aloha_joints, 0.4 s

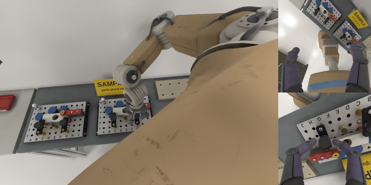R joints 61 31 -106 117 -73 -36 150, 217 -215 89, 0 0 -100, 91 42 0, 40, tips 0 -29 146, 0 28 146. L joints 147 -10 -135 73 -53 68 -97, 402 77 527, 0 0 -100, 0 -100 0, 126, tips 0 75 146, 0 -74 147. Torso joints 668. Base. Head -49 60. Camera 59 -52 720, 33 -37 -87, -75 -66 0
[2.564, -0.170, -2.349, 1.275, -0.918, 1.195, -1.692, 1.00, 0.000, 0.075, 0.146, 0.000, -0.074, 0.147, 1.065, 0.540, -1.847, 2.041, -1.279, -0.630, 2.612, 0.32, 0.000, -0.029, 0.146, 0.000, 0.028, 0.146, 0.668, 0.000, 0.000, 0.000, -0.852, 1.049]

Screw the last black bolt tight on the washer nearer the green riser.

[2.565, -0.171, -2.351, 1.273, -0.918, 1.197, -1.693, 1.00, 0.000, 0.075, 0.146, 0.000, -0.074, 0.147, 1.121, 0.524, -1.922, 2.050, -1.224, -0.612, 1.980, 0.32, 0.000, -0.029, 0.146, 0.000, 0.028, 0.146, 0.667, 0.000, 0.000, 0.000, -0.851, 1.048]
